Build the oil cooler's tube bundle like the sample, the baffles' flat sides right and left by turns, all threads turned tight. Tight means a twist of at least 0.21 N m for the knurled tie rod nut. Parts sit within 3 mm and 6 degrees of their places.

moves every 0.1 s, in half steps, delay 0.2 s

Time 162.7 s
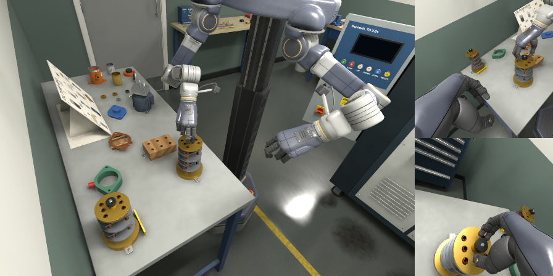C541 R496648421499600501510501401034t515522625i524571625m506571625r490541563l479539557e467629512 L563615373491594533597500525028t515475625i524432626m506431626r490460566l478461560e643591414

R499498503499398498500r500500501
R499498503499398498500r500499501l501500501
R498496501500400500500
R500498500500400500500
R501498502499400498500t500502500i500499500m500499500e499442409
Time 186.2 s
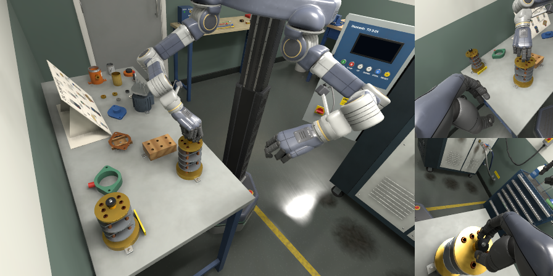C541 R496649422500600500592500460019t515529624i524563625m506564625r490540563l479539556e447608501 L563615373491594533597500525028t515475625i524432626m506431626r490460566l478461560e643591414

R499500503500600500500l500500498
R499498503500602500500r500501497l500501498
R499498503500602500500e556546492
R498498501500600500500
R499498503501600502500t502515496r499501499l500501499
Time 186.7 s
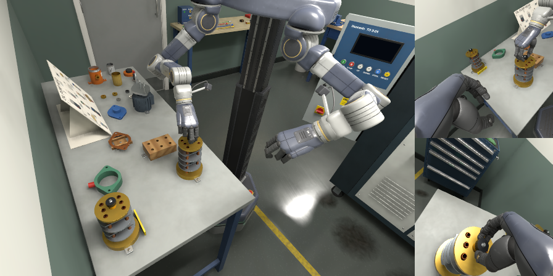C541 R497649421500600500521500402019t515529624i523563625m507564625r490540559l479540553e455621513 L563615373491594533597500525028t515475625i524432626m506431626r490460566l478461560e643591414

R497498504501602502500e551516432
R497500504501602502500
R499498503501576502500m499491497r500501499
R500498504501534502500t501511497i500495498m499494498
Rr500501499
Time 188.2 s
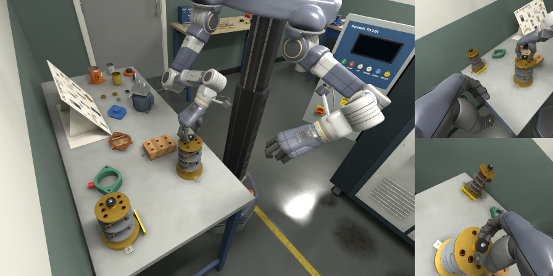C541 R497649421500600500428500431027t514525624i524566625m506568625r490542556l478542551e471628497 L563615373491594533597500525028t515475625i524432626m506431626r490460566l478461560e643591414

R500498504499398498500l501499506e440470550
R501498502499400498500t501500500r500500502
R499500503499400498500r500500502l501499504
R499500503499400498500r500500502l500500502
R498498501499400498500r500500502l500500501
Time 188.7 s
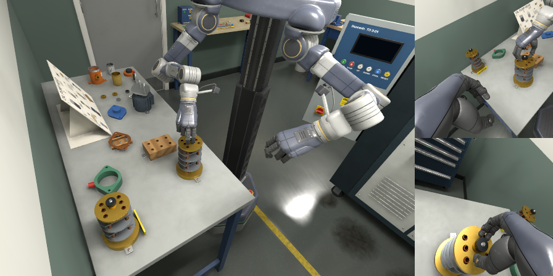C541 R496649421499600501511501401034t515522624i524571625m506571625r490541562l479540557e456622512 L563615373491594533597500525028t515475625i524432626m506431626r490460566l478461560e643591414

R500496500499400498500r500500502
R501496502499400498500
R501498502499398498500
R501498502500398500500
R501498502500400500500t500501500i500499500m500499500
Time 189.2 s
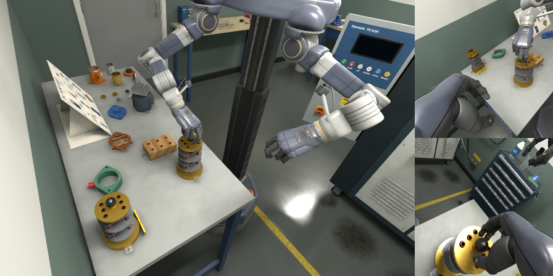C541 R496649422499600500587501450034t515522624i524571625m506571625r490541565l479539559e446608503 L563615373492594533597500525028t515475625i524432626m506431626r490460566l478461560e643591414

R501498502499400498500t500505500i500495500m500495500e526452406
R501498502499400498500i500495500
R499498503500424500500t500505500i500495500m500495500
R500498504500460500500t500504500i500495500m500495500
Rt500504500i500497500m500495500
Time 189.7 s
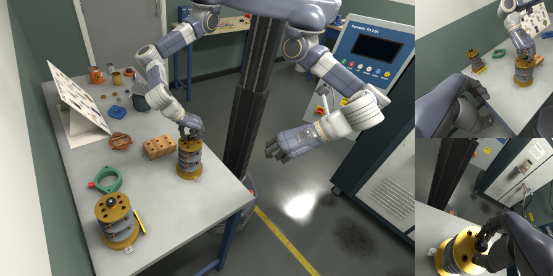C541 R496649421500600500591500542026t515526624i524567626m506567625r490541566l479539559e451597479 L563615373492594533597500525028t515475625i524432626m506431626r490460566l478461560e643591415

R498500505498504501500t500499500i500500499m501497500
R497500504498534501500t500507498i499496498m500497498
R499500503500570500500t501513496i499493498m500495497r500500497l500500497e468524557
R497500504500594500500t502518495i499491498m500493497l501500497
R497500504500600500500m500493497r500500497
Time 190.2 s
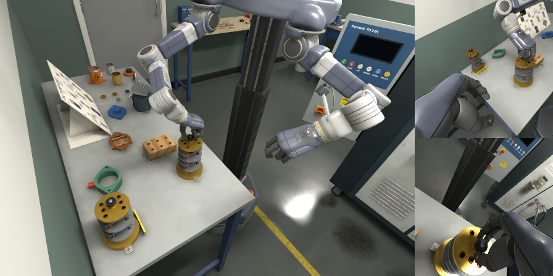C541 R497649421500600500587500549022t515527625i524565625m506564626r490541566l479539559e452596477 L563615373491594533597500525028t515475625i524432626m506431626r490460566l478461560e643591415

R499500503500600500500t503515496r500500497l501501498e480540589
R500500504500602500500t504516496i498491498m499492497l500500498
R500500504500602500500t504516495r500500497l500500498
R499500503498600501500t505516495l500500498
R499500503498600501500i498491497r500501497l500501498
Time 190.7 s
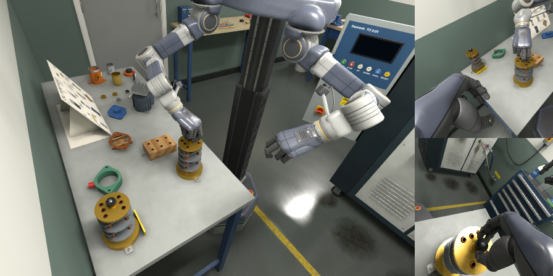C541 R496649421500600501592500460019t514530624i524564625m506563625r490541561l479540555e445606500 L563615373491594533597500525028t515475625i524432626m506431626r490460566l478461560e643591414

R502500504500600500500
R502500504500600500500
R501500502500600500500r499501498l500501498
R501500502500602500500
R501500502501602502500e560534450
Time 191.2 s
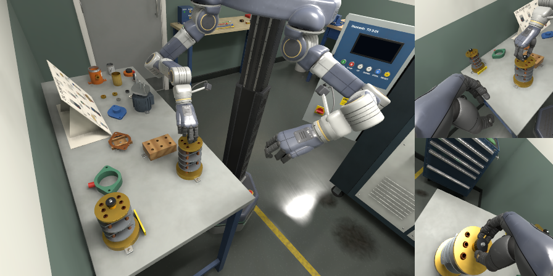C541 R496649421500600500521500402019t515530624i524564625m505563625r490541558l479541553e453619512 L563615373491594533597500525028t515475625i524432626m506431626r490460566l478461560e643591414

R501500502501600502500
R501500502501600502500m500494498r500501500e552506422
R501500502501578502500t502508498i499496499m500497499
R501498502501540502500t501500500i500501500m500501500r500499500
Rt501499500i500502500m500502500r500499500
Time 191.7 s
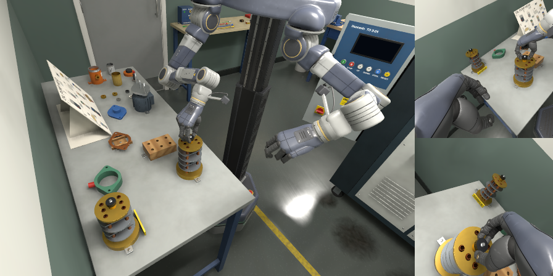C541 R496649421501600500433500425019t515529624i524564625m505562625r490542556l478542551e469627499 L563615373492594533597500525028t515475625i524432626m506431626r490460566l478461560e643591414

R499500503500498500500t501498500i500503500m500503500
R499500503500468500500t501497500i500504500m500503500
R500500504501430502500t501495500i500505500m500506500r500499502l500499502e464500552
R500500504501406502500t500496500r500499503l500499503
R500500504500400500500t500498500m501504500r500499507l501498506e443480565
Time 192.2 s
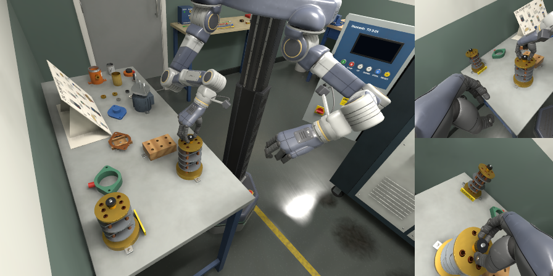C541 R496649421500600499424500435025t515526624i524567625m505565625r490542556l478541551e470627497 L563615373491594533597500524028t515475625i524432626m506431626r490460566l478461560e643591414

R499498503499400498500
R499500503500400500500r500500504l500500503
R499500503500398500500r500500502l500500502
R499500503501398497500r500500502
R499498503501400497500r500500502l501500502
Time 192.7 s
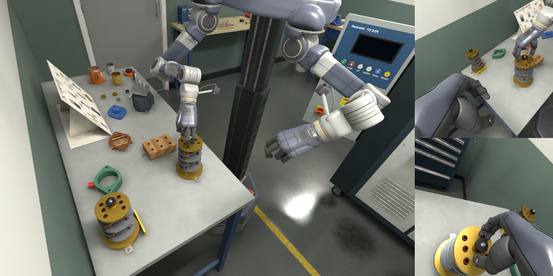C541 R496649421499600500510500401034t515522624i524571625m506571625r490540563l478539557e455620512 L563615373491594533597500525028t515475625i524432626m506431626r490460566l478461560e643591414

R499496503499400498500
R501496502499400498500
R501498502499400498500
R503498501500398500500
R503498501500398500500t500501500m500499500
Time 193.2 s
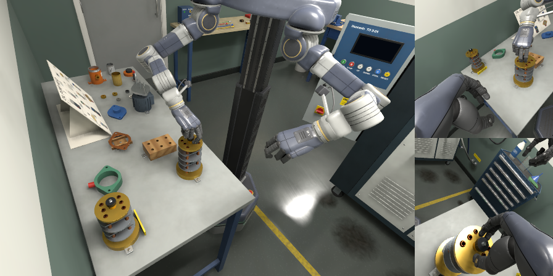C541 R496649422500600500587501450034t515522624i524571625m506571625r490540566l479539559e444606503 L563615373492594533597500524028t515475625i524432626m506431626r490460566l478461560e643591414

R501498502499400498500t500505500i500495500m500495500e528456405
R499498503499400498500
R499498503500424500500t500505500i500495500m500495500
R501498502500462500500t500504500i500495500m500495500
Rt500504500i500495500m500495500
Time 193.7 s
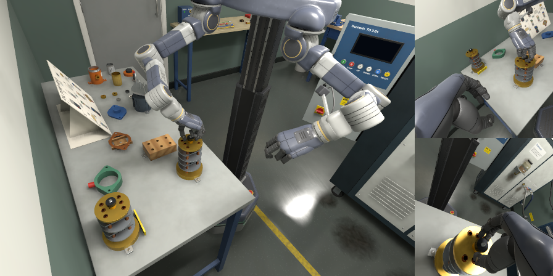C541 R496649421500600500591500542027t515526624i524567625m506567625r490540566l479539560e451596479 L563616373492594533597500525028t515475625i524432626m506431626r490460566l478461560e643591414

R498500505498504501500t500499500i500499500m500495500
R498500505498532501500t500502499i500498499m500499499
R497500504501570502500t501510497i499495498m500497498r500500499l500500499e468524557
R497500504500594500500t502517495i499493498m500494497r500500497l500500497
R497500504500600500500t503517495i499493498m499493497e467538591
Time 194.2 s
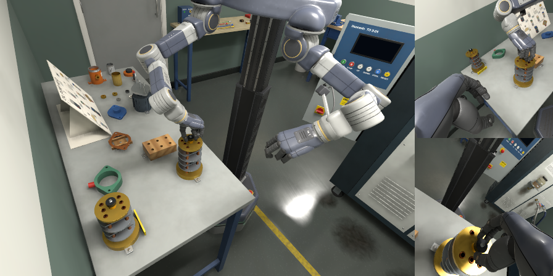C541 R497649421500600500587500548022t515526625i524564625m506563626r490540566l479539560e452596477 L563615373491594533597500525028t515475625i524432626m506431626r490460566l478461560e643591414

R499500503500602500500t503517495i499492498m499492497r500500497l501500497
R500500504500602500500i498491498r500500497e485532586
R500498504497600499500l501501498
R500500504498598501500t504516496r500500497l500500498
R500500504500596500500
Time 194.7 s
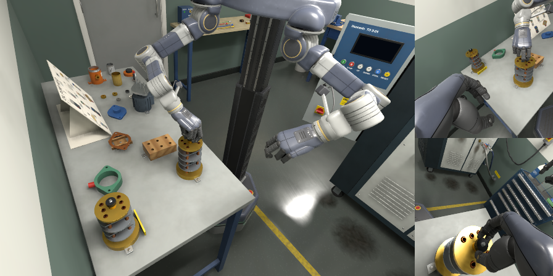C541 R496649421500600501592501460019t514529624i524564625m506563625r490540562l479539556e444605500 L563615373491594533597500524028t515475625i524432626m506431626r490460566l478461560e643591414

R502500504500596500500i499491497r500501497l500500498
R502500504500596500500
R502500504498598501500
R501500502498600501500r500501498l500501499
R501500502500602500500e563542452
